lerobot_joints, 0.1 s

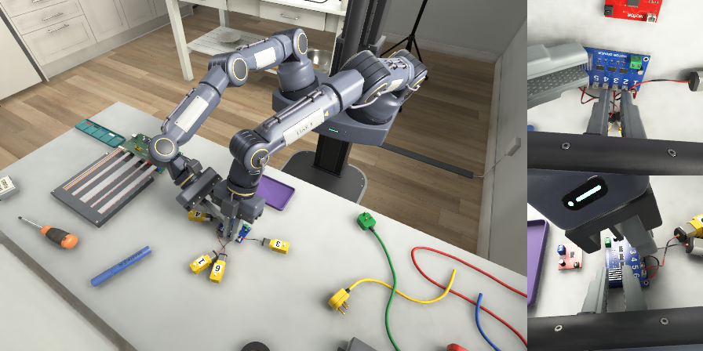R joints 1 81 0 22 34 79 83, 705 -32 18, 2 79 -61, 100 -3 0, 15. L joints -16 75 5 34 -33 57 28, 743 11 26, 40 -4 -92, 0 100 -4, 11. Torso joints 425. Camera 989 258 610, -57 -35 -74, -52 85 -1
{"right_j1.pos": 1.1, "right_j2.pos": 81.2, "right_j3.pos": -0.5, "right_j4.pos": 21.6, "right_j5.pos": 33.7, "right_j6.pos": 78.6, "right_j7.pos": 82.8, "right_grip.pos": 14, "left_j1.pos": -16.4, "left_j2.pos": 74.7, "left_j3.pos": 4.9, "left_j4.pos": 34.1, "left_j5.pos": -33.2, "left_j6.pos": 56.6, "left_j7.pos": 28.1, "left_grip.pos": 10, "t1.pos": 425.2}

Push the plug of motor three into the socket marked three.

{"right_j1.pos": 0.9, "right_j2.pos": 80.6, "right_j3.pos": -0.7, "right_j4.pos": 22.6, "right_j5.pos": 33.5, "right_j6.pos": 78.1, "right_j7.pos": 82.8, "right_grip.pos": 25, "left_j1.pos": -16.5, "left_j2.pos": 74.2, "left_j3.pos": 4.8, "left_j4.pos": 34.4, "left_j5.pos": -33.3, "left_j6.pos": 56.7, "left_j7.pos": 28.2, "left_grip.pos": 10, "t1.pos": 424.8}
